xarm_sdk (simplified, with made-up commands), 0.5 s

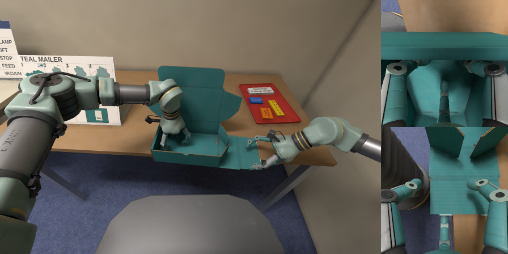R 411 -247 828, 7 65 -75, 81 -48 -33, 90, tips 0 -53 147, 46 27 146, -46 26 146. L 508 62 818, 0 0 -100, 92 40 0, 60, tips 0 38 147, 33 -19 147, -32 -19 147. Base. Head -1 47. Camera 102 -3 1341, 68 -1 -73, -1 -100 0
right.set_servo_cartesian([411.3, -246.7, 828.0, -156.2, -34.6, 45.7])
right.set_gripper_position(537)
right.move_thumb(0.0, -53.0, 146.5)
right.move_index(45.6, 26.8, 146.3)
right.move_middle(-45.8, 26.3, 146.2)
left.set_servo_cartesian([507.9, 61.9, 817.7, -179.7, 0.0, 113.4])
left.set_gripper_position(359)
left.move_thumb(0.0, 38.4, 146.8)
left.move_index(33.5, -18.6, 146.7)
left.move_middle(-32.2, -19.0, 146.8)
base.move(0.0, 0.0, 0.0)
head.move(-0.5, 47.0)

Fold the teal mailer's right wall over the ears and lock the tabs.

right.set_servo_cartesian([418.5, -213.2, 839.0, -166.8, -21.0, 50.8])
right.set_gripper_position(539)
right.move_thumb(0.0, -53.3, 146.5)
right.move_index(45.0, 26.9, 146.5)
right.move_middle(-45.9, 26.3, 146.1)
left.set_servo_cartesian([507.4, 63.3, 807.0, -180.2, -0.2, 113.6])
left.set_gripper_position(361)
left.move_thumb(0.0, 38.3, 147.4)
left.move_index(30.5, -21.6, 147.7)
left.move_middle(-34.8, -18.5, 148.1)
base.move(0.0, -0.1, 0.0)
